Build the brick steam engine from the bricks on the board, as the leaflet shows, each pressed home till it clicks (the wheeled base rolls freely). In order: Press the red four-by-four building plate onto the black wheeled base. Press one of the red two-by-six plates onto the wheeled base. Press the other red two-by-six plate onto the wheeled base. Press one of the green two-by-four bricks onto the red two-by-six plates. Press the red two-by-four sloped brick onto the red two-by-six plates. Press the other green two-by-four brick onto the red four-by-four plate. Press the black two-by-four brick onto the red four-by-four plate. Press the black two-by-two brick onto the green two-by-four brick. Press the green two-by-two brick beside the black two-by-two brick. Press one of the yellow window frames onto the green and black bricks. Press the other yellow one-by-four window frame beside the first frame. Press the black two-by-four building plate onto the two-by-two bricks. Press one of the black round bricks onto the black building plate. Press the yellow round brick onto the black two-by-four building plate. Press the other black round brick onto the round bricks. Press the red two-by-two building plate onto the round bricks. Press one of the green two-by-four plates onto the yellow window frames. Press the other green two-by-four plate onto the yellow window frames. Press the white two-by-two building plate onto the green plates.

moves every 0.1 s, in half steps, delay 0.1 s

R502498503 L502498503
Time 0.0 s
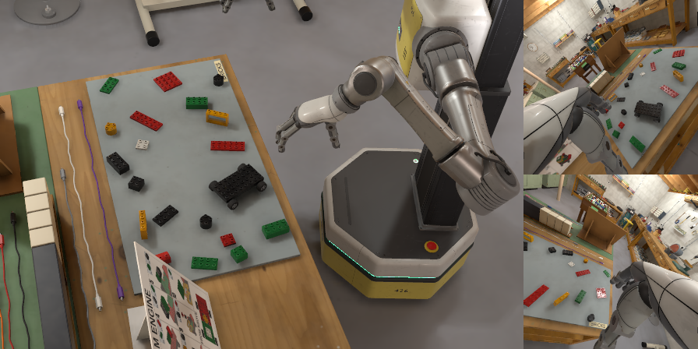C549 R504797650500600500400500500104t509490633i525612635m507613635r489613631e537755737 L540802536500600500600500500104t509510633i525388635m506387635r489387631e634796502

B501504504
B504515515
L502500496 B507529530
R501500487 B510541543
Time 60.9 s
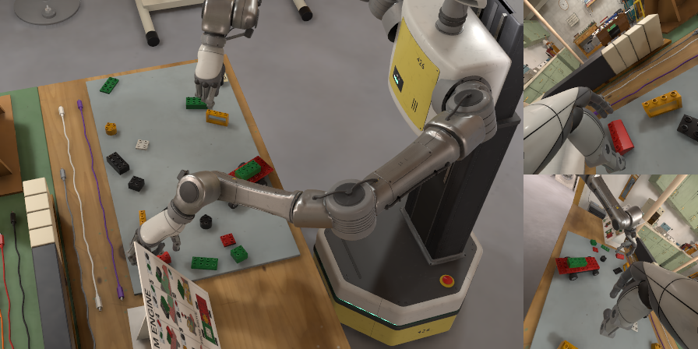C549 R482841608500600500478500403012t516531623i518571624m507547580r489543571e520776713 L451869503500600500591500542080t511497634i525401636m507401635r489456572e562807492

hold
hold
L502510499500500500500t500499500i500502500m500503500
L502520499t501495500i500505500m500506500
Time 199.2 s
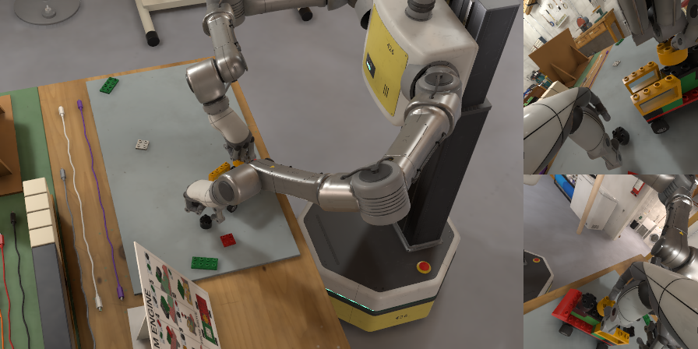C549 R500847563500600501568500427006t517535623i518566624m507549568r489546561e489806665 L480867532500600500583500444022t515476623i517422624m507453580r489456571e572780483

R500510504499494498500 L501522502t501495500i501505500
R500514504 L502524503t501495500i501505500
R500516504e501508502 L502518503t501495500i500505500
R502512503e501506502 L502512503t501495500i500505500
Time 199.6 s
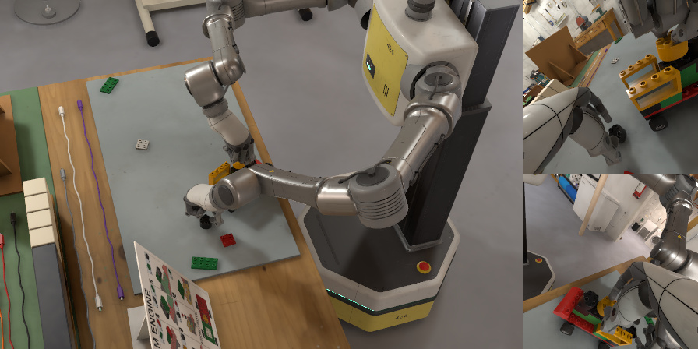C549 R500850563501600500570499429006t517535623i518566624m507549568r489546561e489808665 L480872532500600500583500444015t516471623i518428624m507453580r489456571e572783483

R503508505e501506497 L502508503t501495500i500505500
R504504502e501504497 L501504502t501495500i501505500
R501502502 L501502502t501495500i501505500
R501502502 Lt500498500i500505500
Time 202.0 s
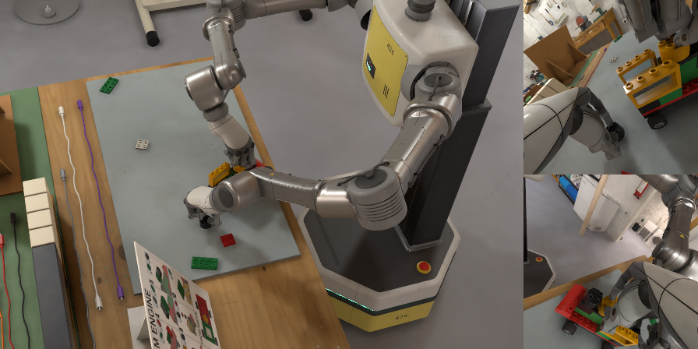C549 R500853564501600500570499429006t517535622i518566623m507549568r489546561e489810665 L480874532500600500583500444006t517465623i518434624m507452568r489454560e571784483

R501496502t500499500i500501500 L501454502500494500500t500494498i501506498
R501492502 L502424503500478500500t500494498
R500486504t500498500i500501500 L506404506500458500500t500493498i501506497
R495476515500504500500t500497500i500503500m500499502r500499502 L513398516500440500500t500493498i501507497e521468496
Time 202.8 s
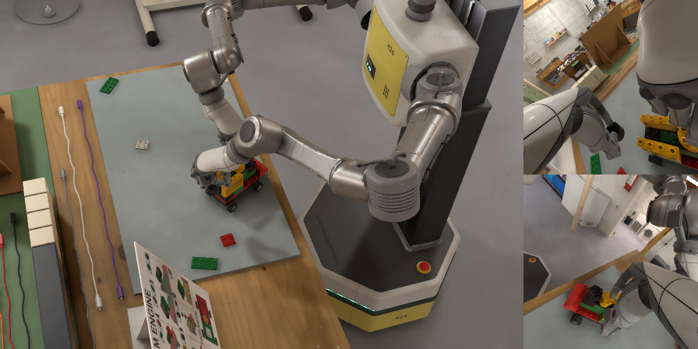C549 R494846572501600500558499419012t516531622i518570623m507548574r489545566e488806674 L485845539500600501600500504006t517465623i519434624m507452568r489454560e577775481

R440484596501572502500m500499505e512482621 L555492581497426499500
R444486593501574502500 L559500584499428498500
R444486591500570500500r500500501 L561500584499432498500
R447488584500560500500 L557502577498444497500
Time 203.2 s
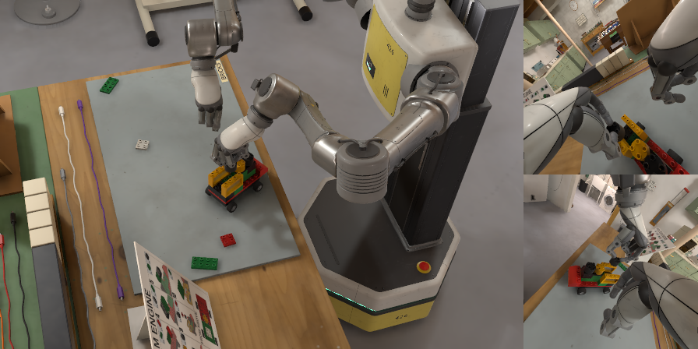C549 R481843592500600500509500400012t516531622i518571624m507547579r489544571e490802700 L497843556498600501583500555006t517465623i519434624m507452568r489454560e563774490

R454488573501546502500 L550506566497460495500e426490574
R467492552501530502500 L536514545497476495500
R480494535501518502500 L523518528498488497500
R491496515 L512512511
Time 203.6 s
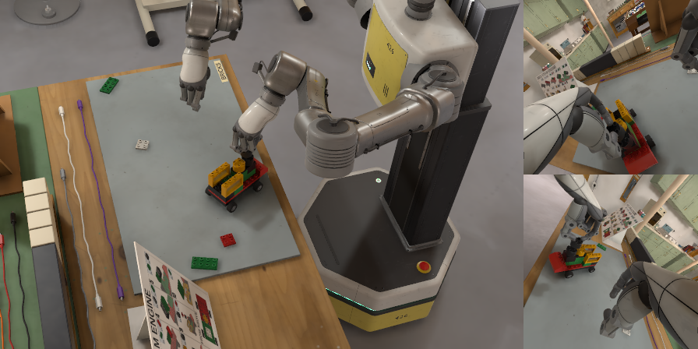C549 R472841606500600500479500402012t516531622i518571624m507547580r489544571e495799715 L505844568499600500566501575006t517465623i519434624m507452568r489454560e548772504

L507504503
R503498498500500500500 L504500500499500498500
L503500501
hold
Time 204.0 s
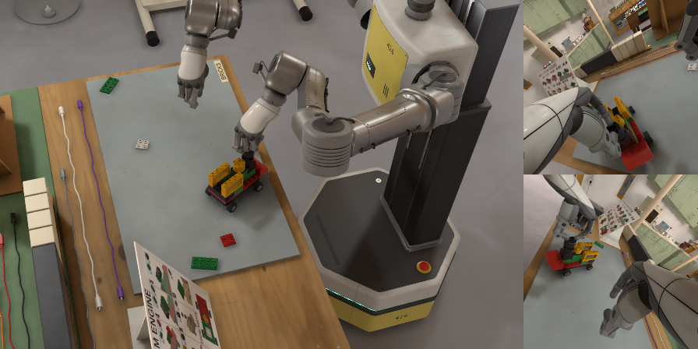C549 R471841607500600500477500403012t516531622i518571624m507547580r489544571e496799717 L506845569500600500565500576006t517465623i519434624m507452568r489454560e546773506

R503500501 L502502499499498498500
L501506497
L502506499
L503506501
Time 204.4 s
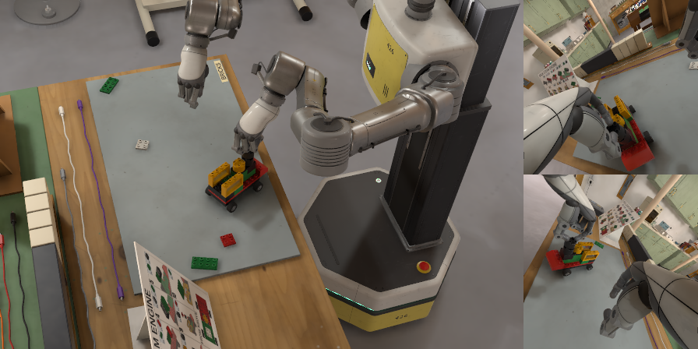C549 R471841607500600500477500403012t516531622i518571624m507547580r489544571e496799717 L506846569501600499565500576006t517465623i519434624m507452568r489454560e545773507

L503504501
L502504499
hold
hold
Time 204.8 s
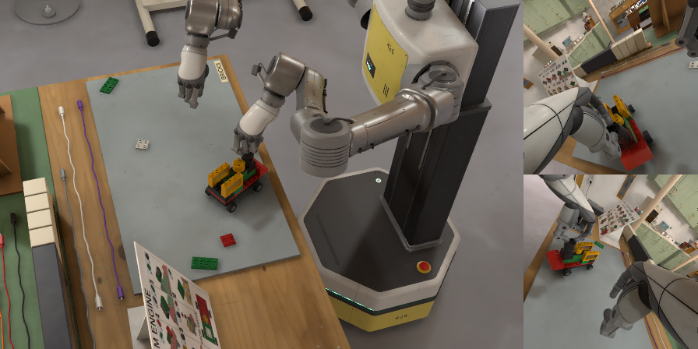C549 R471841607500600500477500403012t516531622i518571624m507547580r489544571e496799717 L506847569500600499565500576006t517465623i519434623m507452568r489454560e545774507

L504498500
L504494500
L501494497500498500500
hold
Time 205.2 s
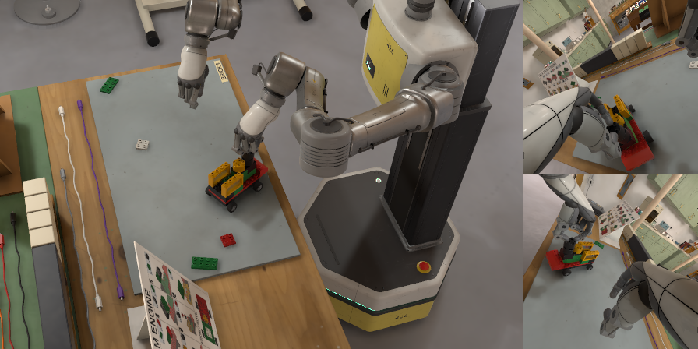C549 R471841607500600500477500403012t516531622i518571624m507547580r489544571e496799717 L506847569501600499564500577006t517465623i519434623m507452568r489454560e545774507

L501500497
L502502499
L502502499
L503502501
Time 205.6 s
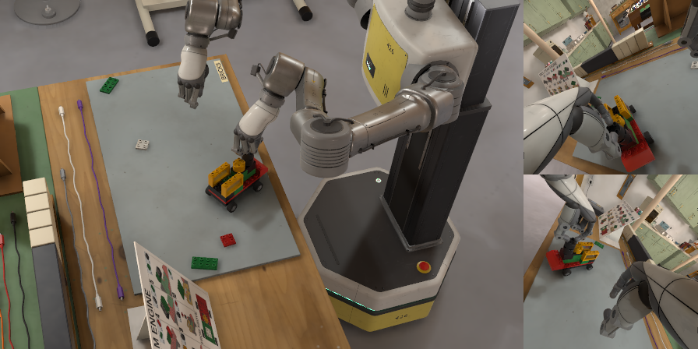C549 R471841607500600500477500403012t516531622i518571624m507547580r489544571e496799717 L506847569501600499564500577006t517465623i519434624m507452568r489454560e545774506

L503502501
hold
L502502499
hold
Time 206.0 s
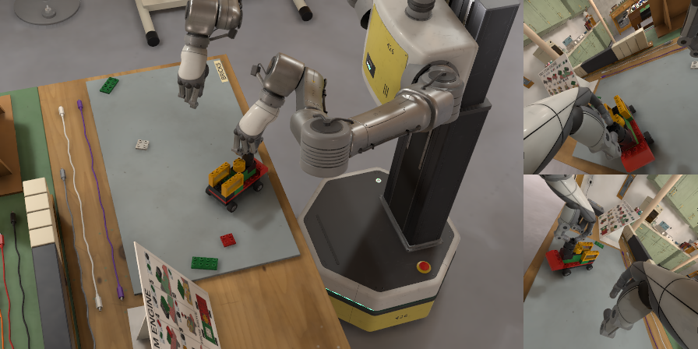C549 R471841607500600500477500403012t516531622i518571624m507547580r489544571e496799717 L506847569501600499564500577006t517465623i519434624m507452568r489454560e545774506

hold
hold
L503500501
L503498501
L503496501
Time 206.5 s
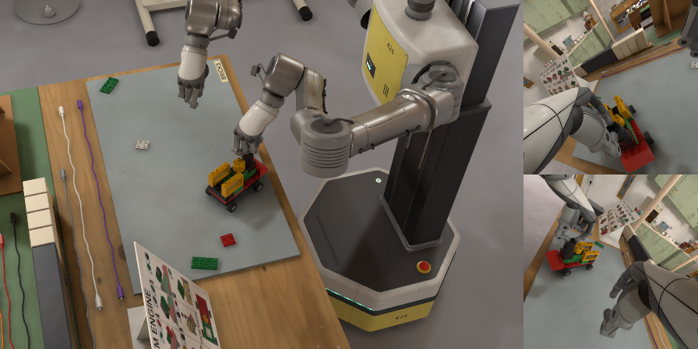C549 R471841607500600500477500403012t516531622i518571624m507547580r489544571e496799717 L506847569501600499564500577006t517465623i519434624m507452568r489454560e545774506

L502494499
hold
hold
hold
